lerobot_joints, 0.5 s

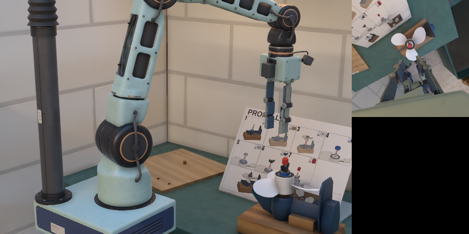R joints 19 9 -9 99 2 73 -11, 410 -196 334, -1 1 -100, -30 -95 0, 41. Torso joints 382. Base. Camera -878 -900 744, 75 61 -26, 63 -77 0
{"j1.pos": 19.1, "j2.pos": 8.6, "j3.pos": -9.2, "j4.pos": 99.3, "j5.pos": 1.6, "j6.pos": 72.8, "j7.pos": -11.1, "grip.pos": 30, "t1.pos": 382.5, "forward.pos": 0.0, "left.pos": 0.0, "turn_left.pos": 0.0}

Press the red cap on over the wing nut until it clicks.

{"done": true}
